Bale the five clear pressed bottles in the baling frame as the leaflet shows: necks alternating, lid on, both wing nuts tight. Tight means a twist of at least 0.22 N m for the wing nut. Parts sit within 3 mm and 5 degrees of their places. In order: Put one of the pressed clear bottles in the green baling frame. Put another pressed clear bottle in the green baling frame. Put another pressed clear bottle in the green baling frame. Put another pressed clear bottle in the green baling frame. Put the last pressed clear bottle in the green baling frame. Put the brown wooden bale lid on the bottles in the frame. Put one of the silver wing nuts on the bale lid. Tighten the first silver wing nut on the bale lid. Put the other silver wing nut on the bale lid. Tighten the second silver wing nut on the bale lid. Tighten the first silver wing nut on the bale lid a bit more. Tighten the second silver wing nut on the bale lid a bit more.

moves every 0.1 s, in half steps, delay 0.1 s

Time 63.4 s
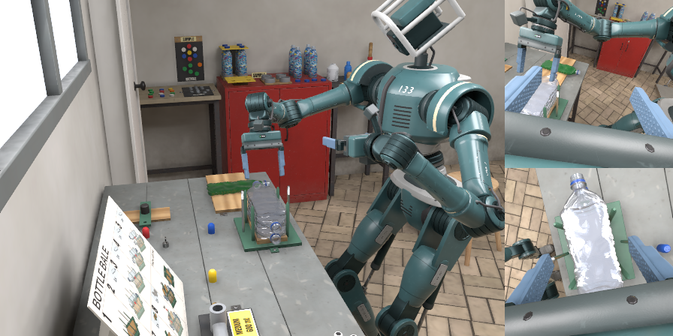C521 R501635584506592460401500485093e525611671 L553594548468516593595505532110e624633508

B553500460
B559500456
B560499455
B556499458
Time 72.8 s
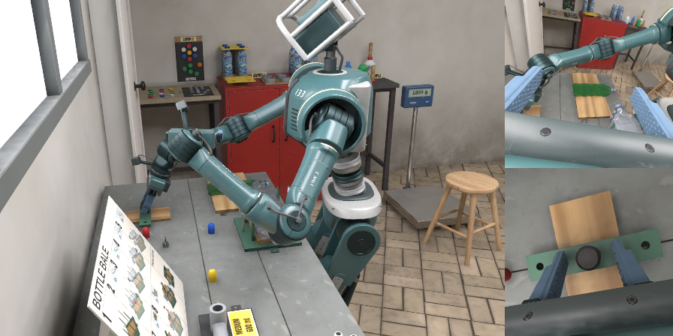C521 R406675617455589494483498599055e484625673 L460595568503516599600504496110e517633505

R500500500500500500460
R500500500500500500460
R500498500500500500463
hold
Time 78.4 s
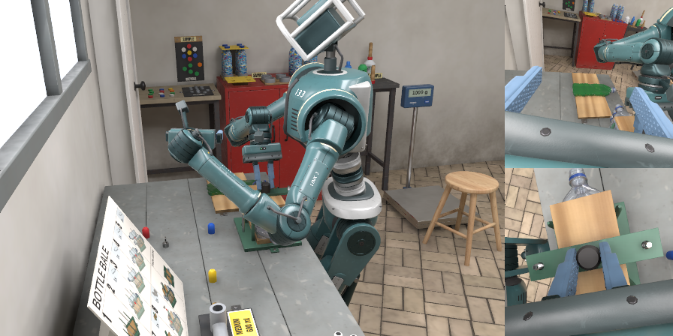C521 R504645582507589455402500483027e485628673 L460595568503516599600504496110e516633505

hold
hold
hold
R500500500500500500517
hold
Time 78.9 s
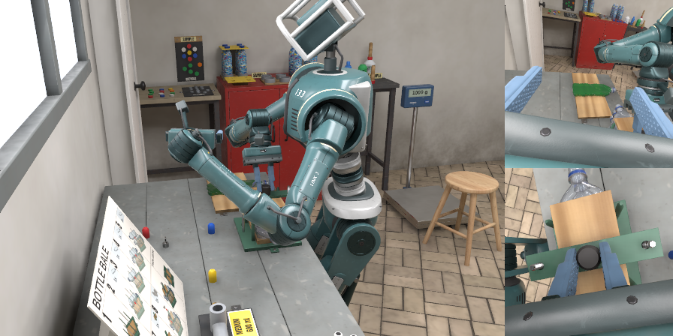C521 R505647583508589455402500483027e485629674 L460595568503516599600504496110e516633505

hold
hold
hold
hold
R499486501500502500500 L497502500497496497460
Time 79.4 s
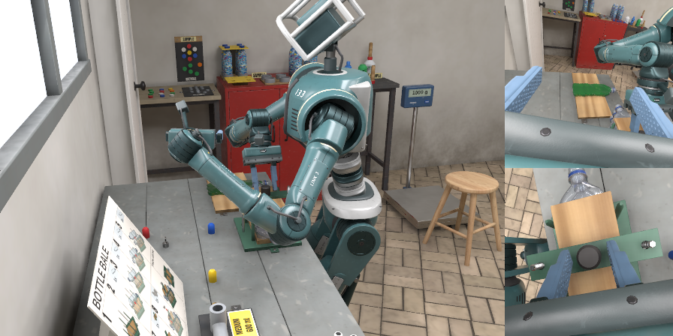C521 R505647583508589455402500483044e485629674 L460595568503516599600504496110e516633505

R497462503500506500500 L492506497495490491460
R490450521500514500500 L486512497490484484460
R476456556501524501500e494488539 L482516495488478479460
R463468586501530501500e501496571 L477520497485474476460
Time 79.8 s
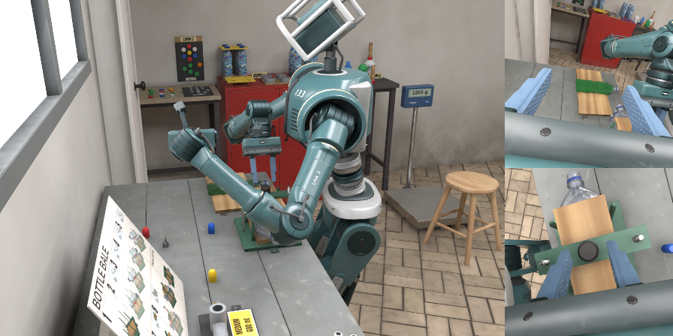C521 R503639586504589455400499490044e484626674 L458596567496521598600496504084e518632503

R460480597500532500500 L477520497484474474460
R460488600500532500500 L477520494484474474500
R458490601500532500500 L479518492485474476500
R458488601500532500500 L479518492485474476500
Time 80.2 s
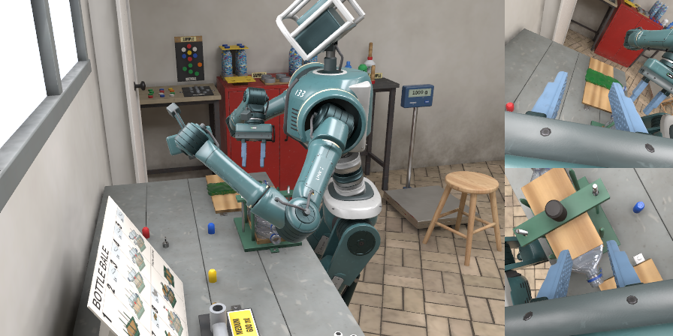C521 R495634606493589455401499513044e486625691 L453601566483534593595479525048e521627499

R458488601501534499500 L479520492484474474500
R458488601503534500500 L480520491482474476500
R457488600501532501500 L480520491484474477500
R457488600500532500500 L480518491485474476500
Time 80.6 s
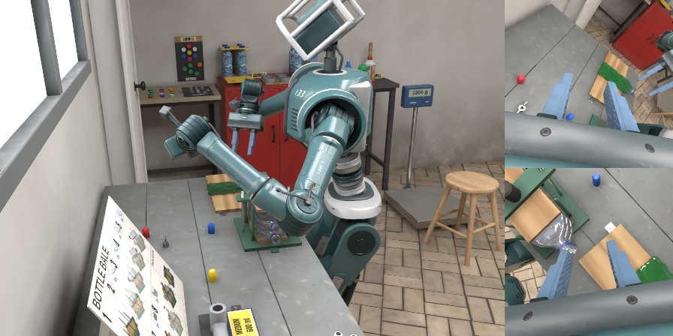C521 R486631628482589458407499537044e493623712 L449605565474549583583467545040e521620495

R458490601500532500500 L482518493485474476500
R458488601501532501500 L482520493484472474500
R458488601501532501500 L483520491484474474500
R457488600500532500500 L482518490485474476500
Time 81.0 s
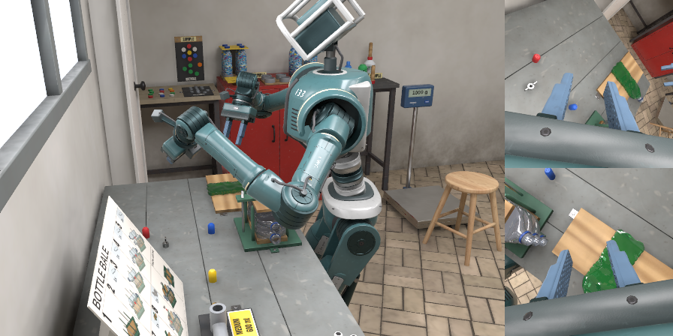C521 R476628652471589464420498560044e512617735 L445609563469565570562459566040e518614494

R455488601500534500500 L482520490485474476500
R458488601500534500500 L482522490482474476500
R460488602500532500500 L479524487482474476500
R458488604500532500500 L476526484484474477500
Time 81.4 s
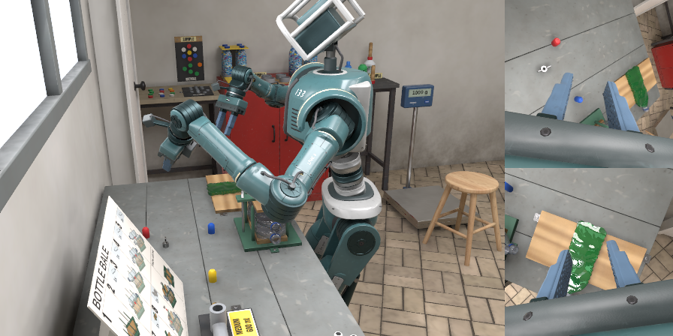C521 R468626672464589471435499576044e523611743 L441613561469576557543458580040e513612495

R458486601501532501500 L475530480484474477500
R458486601501534501500 L472536477482474476500
R458488601500532500500 L469540471481472477500
R464490593500528500500 L465544467481474477500
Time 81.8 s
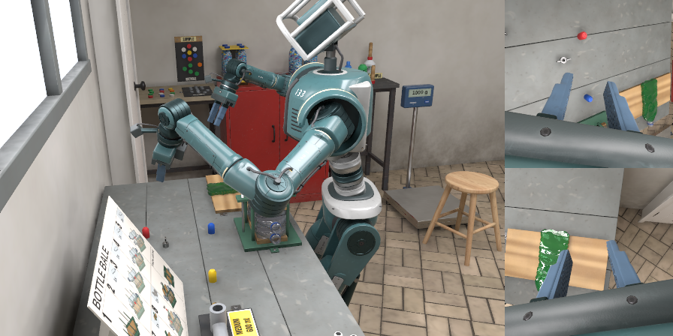C521 R459623696457588481457499590044e537601750 L435621555475589539516464592040e504610500

R472490572500522500500 L461550462481474480500
R482494545501516501500 L456556457481474480500
R493498518 L450562451479474478500
R498500504 L446566447478474480500
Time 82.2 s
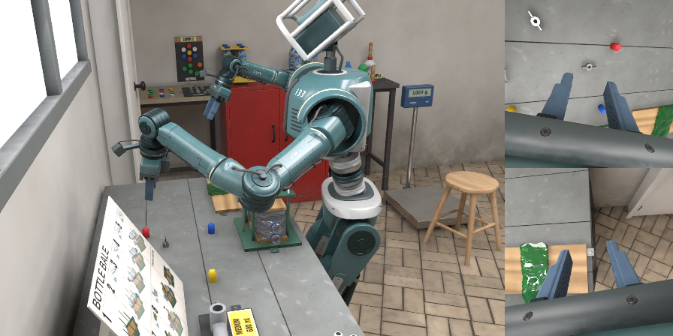C521 R455621707455588487468498595044e540598751 L427631548483595524496475597040e499610504

L445572442476474481500
L447576442478474483500
L449584447481476483500
L460594458485482487500
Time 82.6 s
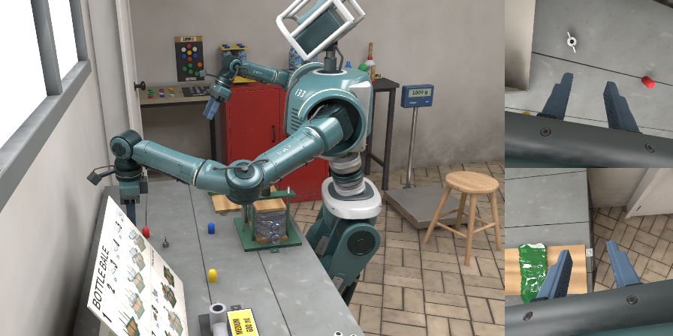C521 R455621707455588487469498595044e540598751 L415647536495600507474492596040e491609513

L475604474490490493500
L488600487494496497500
L496584496
L500554500
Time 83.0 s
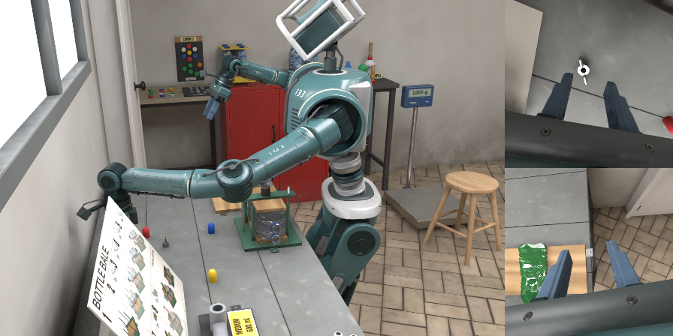C521 R455621707455588487468498595044e540598751 L411667531501600500468500595040e485612523

L501524501
L499504501
hold
hold
L507518496499494501500
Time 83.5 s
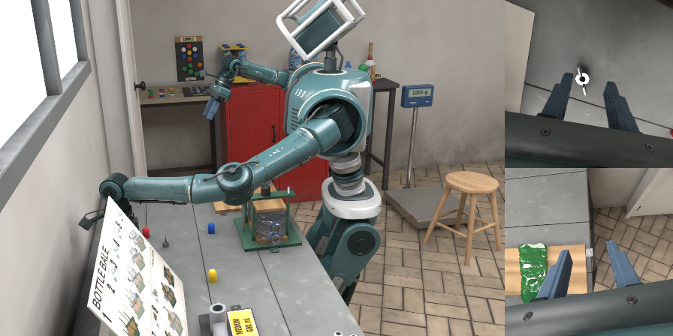C521 R455621707455588487468498595044e540598751 L411672531500600500468500595040e485615524

L513536490499490501500
L511544492
L503536497
L501524501
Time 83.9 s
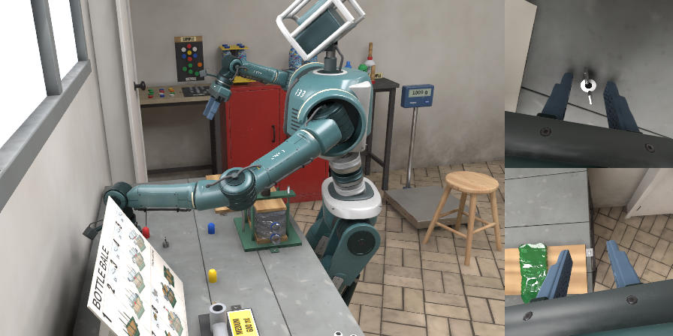C521 R455621707455588487468498595044e540598751 L413679530500600499464500593040e487617523

L500512500
L500514500500500500500
hold
hold
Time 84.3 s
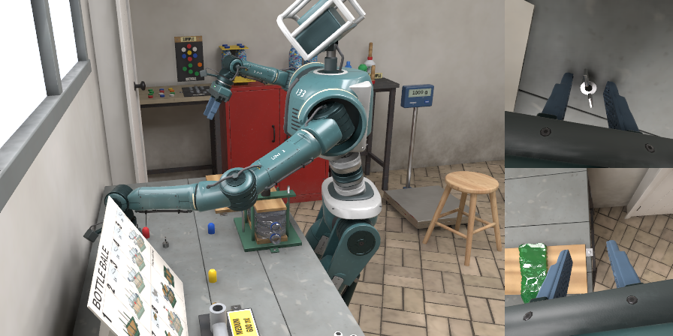C521 R455621707455588487468498595044e540598751 L413680530499600500463500593039e487618523

L500508500
L500504500499500499461
L500502500
L500502500
hold
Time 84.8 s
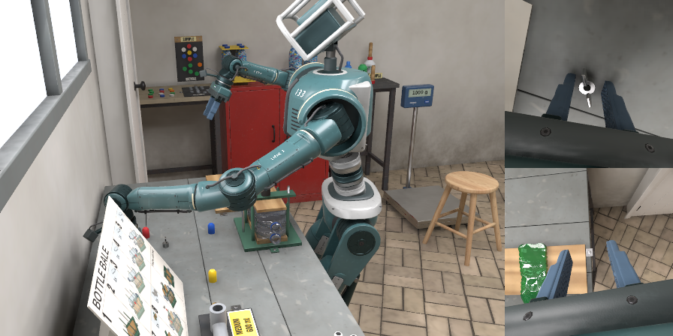C521 R455622707455588487468498595044e540598751 L412680530500600500464500593029e487618524

hold
hold
hold
hold
L501480499
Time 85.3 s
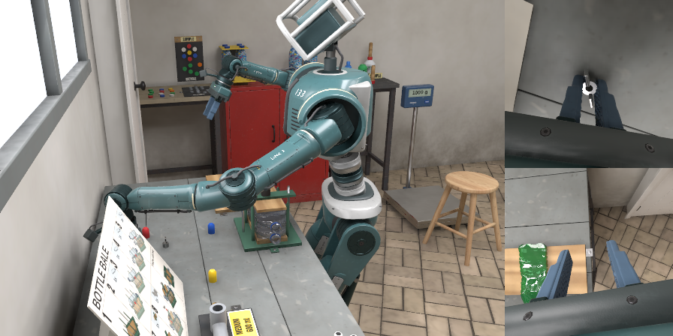C521 R455621707455588487468498595044e540598751 L412680530500600500463500593016e487618523

L504454502
L514428512
L526418522
L538416530e519490468
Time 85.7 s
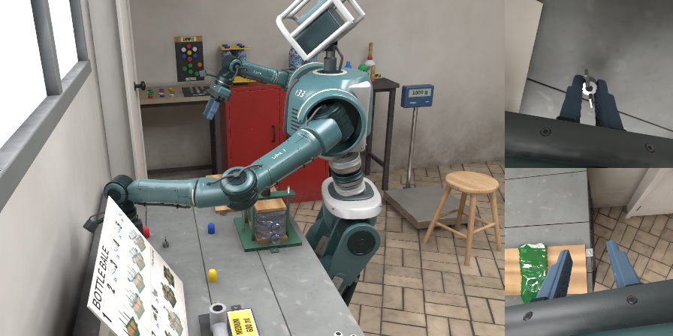C521 R455621707455588487468498595044e540598751 L414671531499600499463500593016e488616520

L542418535
L544420538
L544420538e510478476
L545420535e508460473
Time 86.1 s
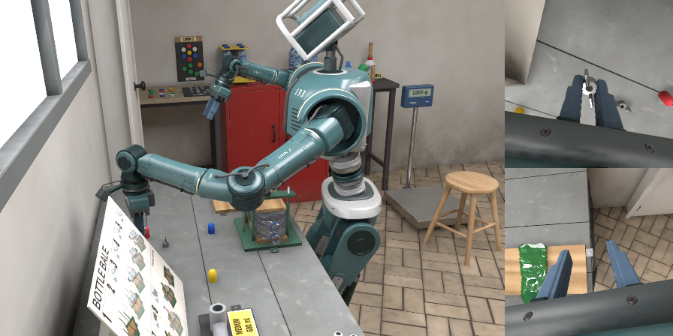C521 R455621707455588487468498595044e540598751 L422654538499600499464500593016e492613513

L542422535e506444472
L533438529e505448479
L525456520e503460486
L514476512e502478493
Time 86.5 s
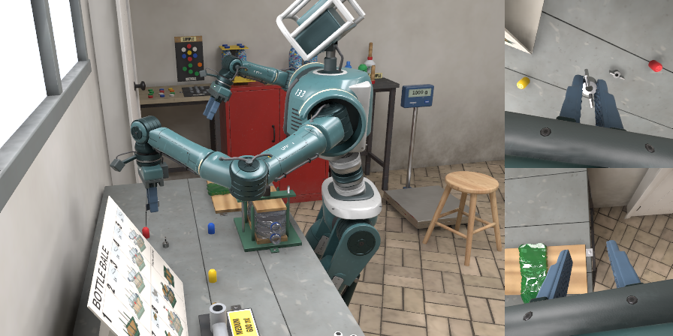C521 R455621707455588487468498595044e540598751 L431637545499600499464501593016e494602508

hold
L500500500
hold
hold
B497503496
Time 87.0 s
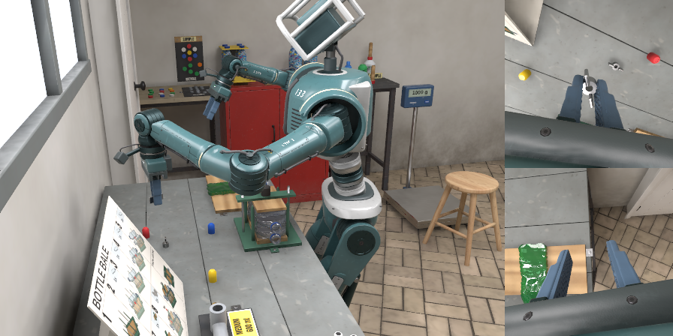C521 R455621707455588487468498595044e540598751 L433635546500600499464501593016e494601507

B493508490
B487513483
B482518476
B478524470
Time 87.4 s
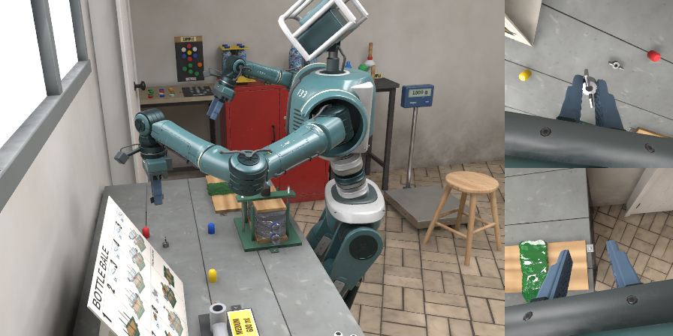C521 R460622707455588488471498596044e546598748 L433635547500600499466501594016e493601506

B475529464
B471532460
B468535456
B466537453
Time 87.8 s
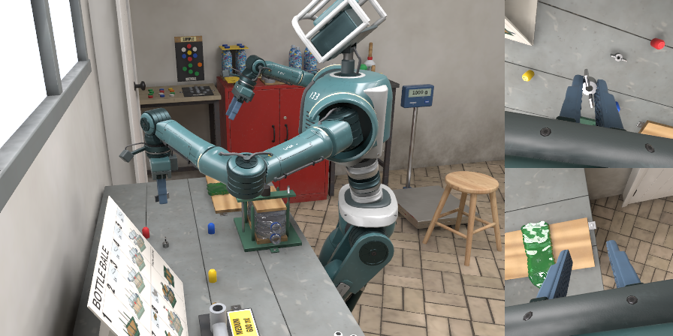C521 R479622705454588493481498598044e570598737 L437635548500600499476501597016e492601502

B466539451
B466539451
B466538452
B467537453
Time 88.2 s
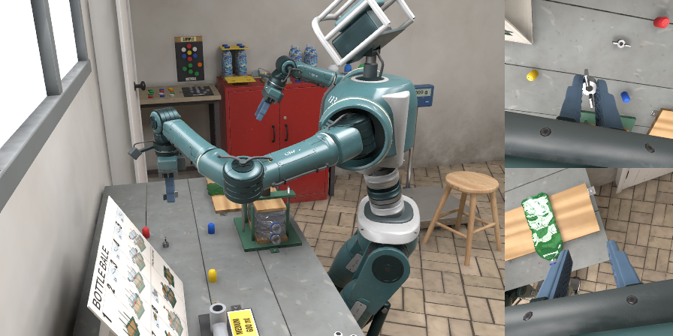C521 R506621699453588499495498600044e600598718 L442635550499600499490501599016e490601496

B469535456
B471532460
B474528464
B478524469
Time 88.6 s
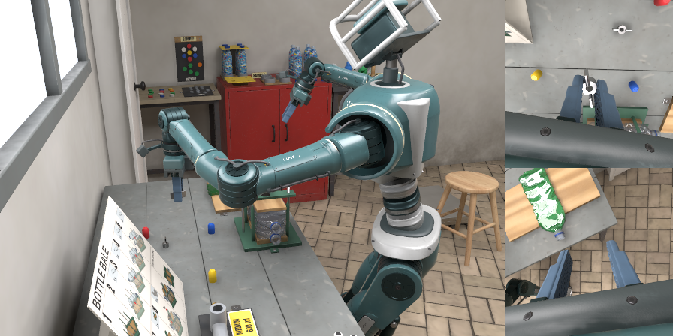C521 R530621690453588506508498600044e626598697 L447635550499600499503501600016e488601491

B483519476
B487514483
B492508490
hold
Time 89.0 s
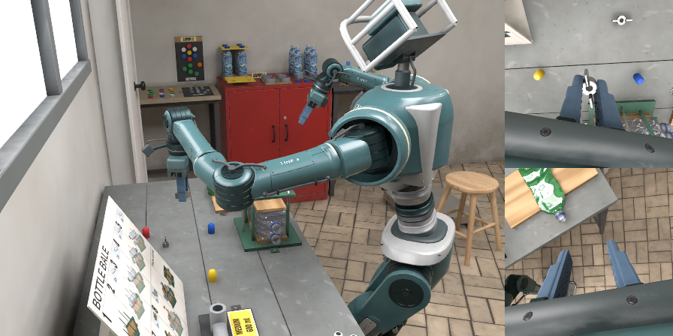C521 R544621683454588509516498599044e641598682 L450635550499600500511500599016e486601488

hold
R499502501499500499500
hold
hold
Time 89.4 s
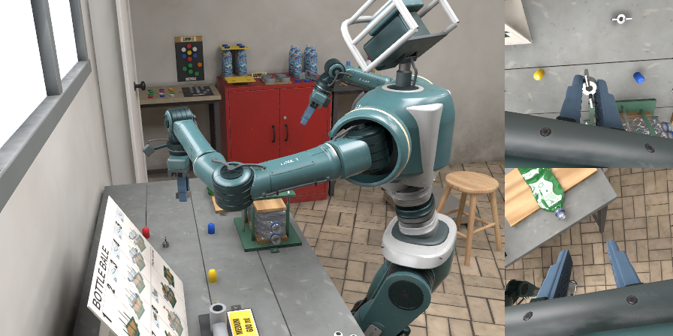C521 R544622683454588509516498599044e640598682 L450635551499600499511501599016e486601488

hold
hold
L524500510500506500500e500490494
L550500521500514500500e499484496
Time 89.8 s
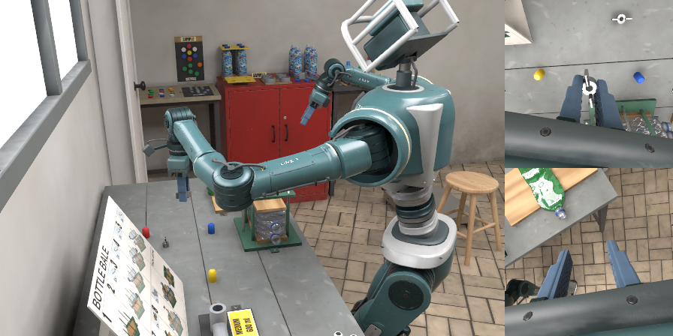C521 R544622683454589509516498599044e640599682 L452635552499600500513501599016e486600488

L574500531500520500500e500494497
L588502540501524499500e499492501
L597504543500528497500e495492513
L597500543500528497500e494496520
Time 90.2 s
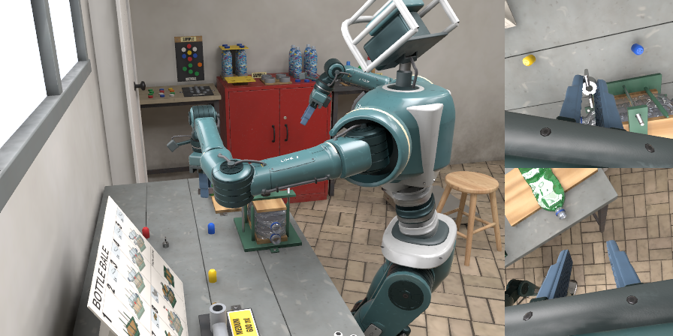C521 R544622683454588509516498599044e640598682 L467636558499600500527501596016e486599487

L598500544500528497500e492500530
L597502543501528499500e491486534
L597502543501528499500e491486542
L598500542500526500500e492494555
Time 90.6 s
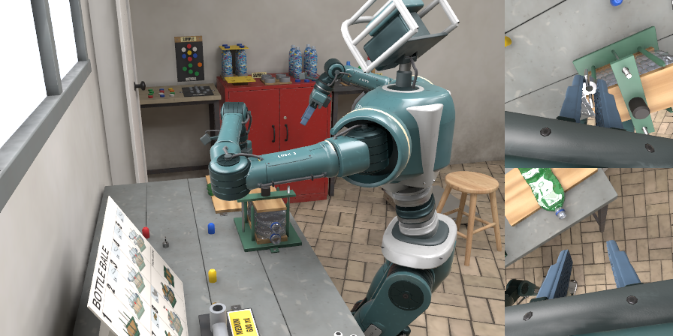C521 R545622683454589509516498599044e640599682 L490636568499600500549500587016e484596495

L600500543499526499500
L597502543500528497500e494490566
L595506542500528497500e496482568
L591508540501524499500e501488574
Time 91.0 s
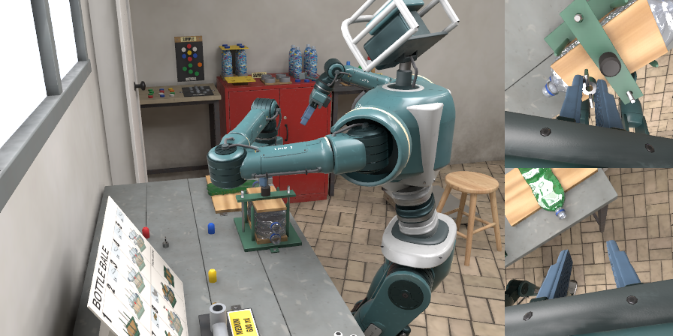C521 R544622683454588509516498599044e640598682 L510637578500600500565500576016e482594510

L574514531501518499500e504500562
L552516522501510499500
L527512510500504500500
L508504503500502500500
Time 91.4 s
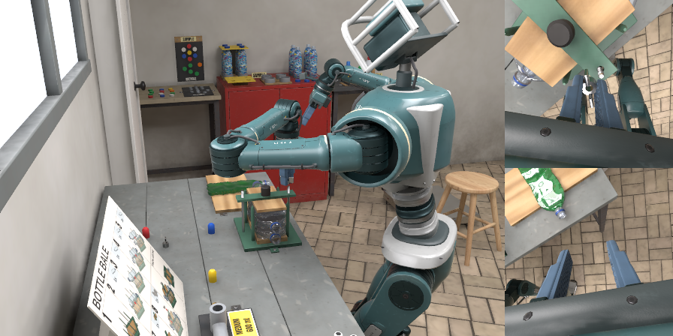C521 R545622683454589509516498599044e640599682 L522639583500600500572500570016e483594519

hold
hold
hold
L501502510
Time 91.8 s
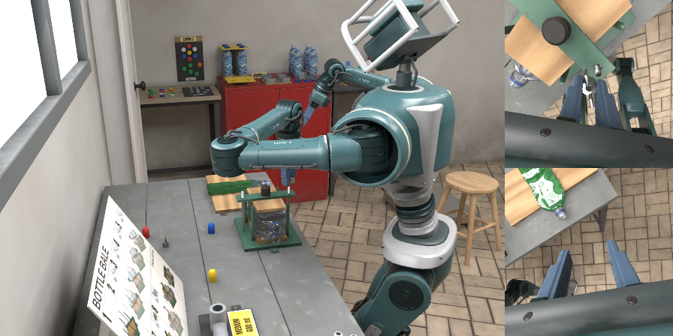C521 R544621683454588509516498599044e640599682 L522639583500600500572500569016e483595520

L502506517
L502510517
L501512513
hold
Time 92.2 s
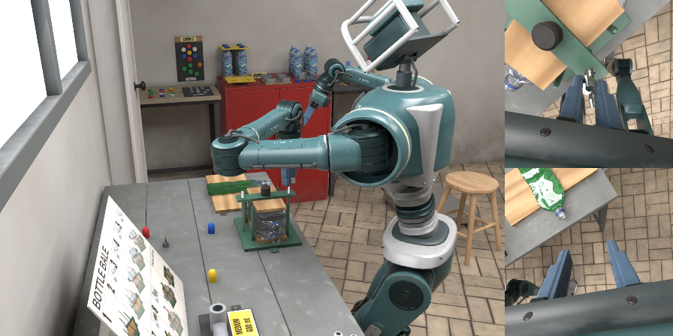C521 R544622683454588509516498599044e640599682 L523641586500600500572500569016e484596523

hold
hold
L500502500500498500500
hold
L501504499
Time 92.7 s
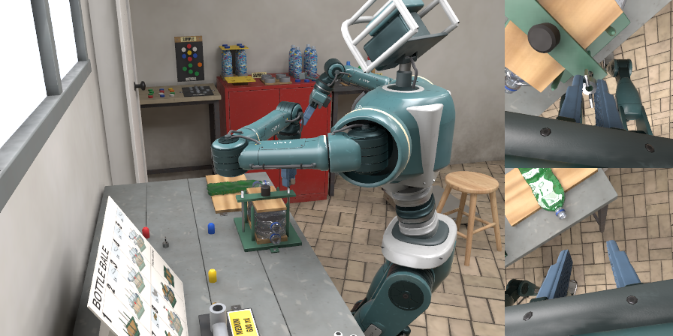C521 R544621683454588509516498599044e640599682 L523642586500600500572500570016e484596523

L501506499
L500508500
L500508500
hold
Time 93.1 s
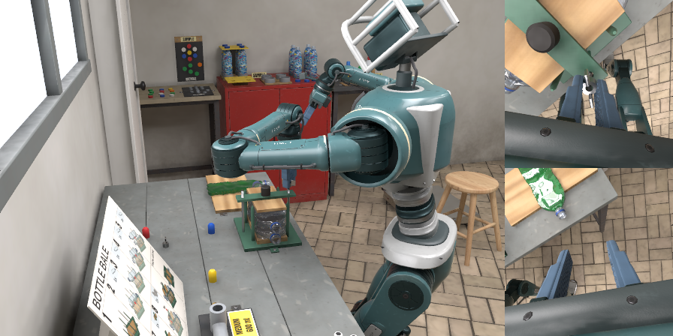C521 R544621683454588509516498599044e640599682 L523643586500600500571500570016e484597523

L500502500
hold
hold
L500506500
L500514500
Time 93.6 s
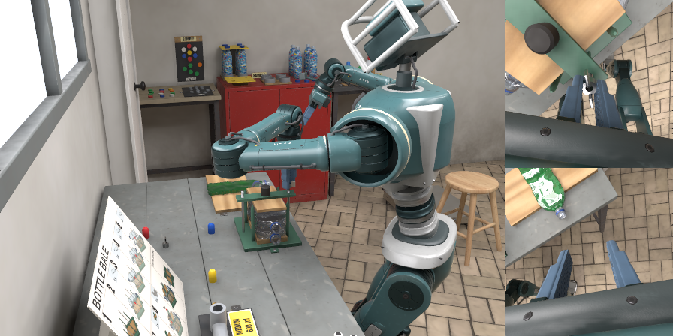C521 R544622683454588509516498599044e640599682 L523644586500600500571500570016e484597523

L500518500
L500516500
L500510500
L500506500500508500500
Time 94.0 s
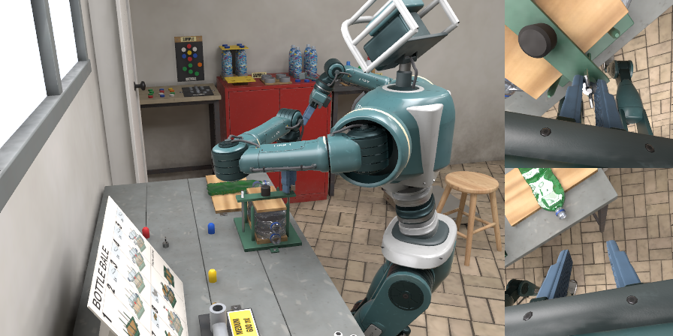C521 R544621683454588509516498599044e640599682 L523647586500600500571500570016e484599522

L500506500500546500500
L500506500500586500500
L500506500500606500500
L501506501500612500500
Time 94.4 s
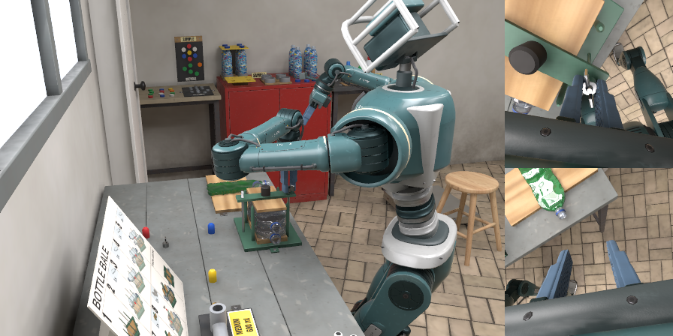C521 R544621683454588509516498599044e640599682 L523647586500600500596500526016e484598522

L501506501500614500500
L503506500499606499522
L503506500499568499500
L503504500500528500500
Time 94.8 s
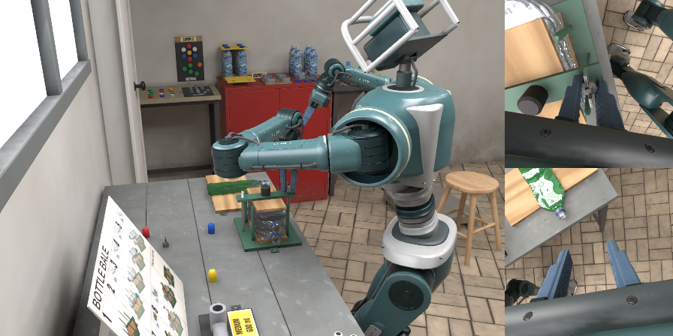C521 R544622683454588509516498599044e640599682 L523647586500600499592500462022e484597523

hold
hold
hold
L500498503
L506488506
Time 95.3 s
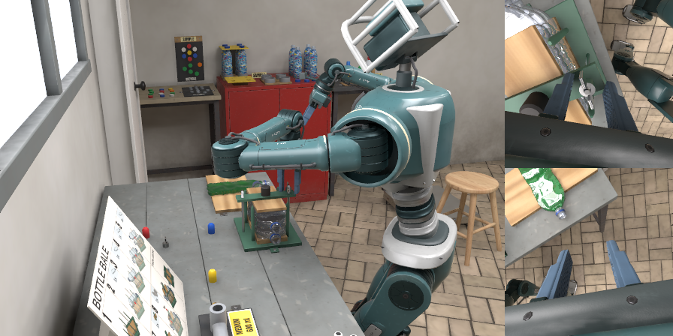C521 R544621683454588509516498599044e640599682 L523647586499600499590500457038e484597523

L513478510
L526482519500494500500
L541492522500490500500
L545498504500490500500
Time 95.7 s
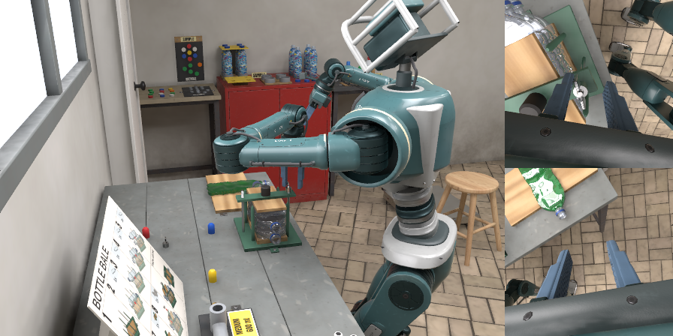C521 R544621683454588509516498599044e640599682 L528644590499600499592500460038e485595529

L539500480501490499500
L522502457500488497500
L501502446499488499500
L477500453500488500500
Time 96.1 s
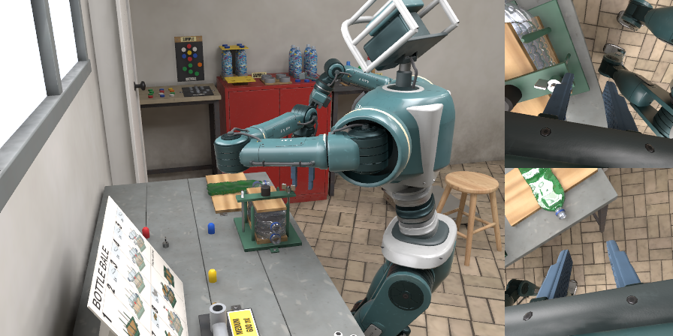C521 R544622683454588509516498599044e640599682 L533644584500600500594500467038e485596528

L463500467500488500500
L456500495500488500500
L460502522497490500500
L474502545499490501500
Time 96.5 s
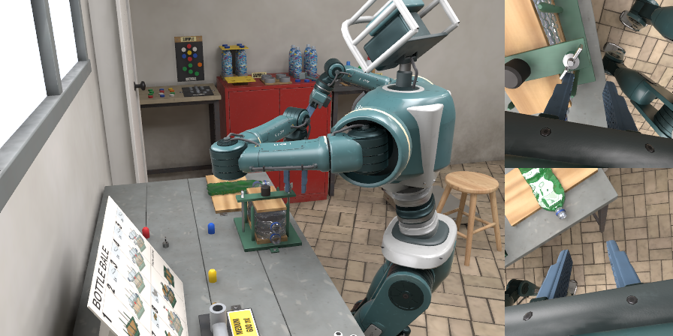C521 R545621683454588509516498599044e640599682 L526644580500600500597500475037e483596518

L493502556499488501500
L517500556501488501500
L536500543501490501500
L544500514500490500500
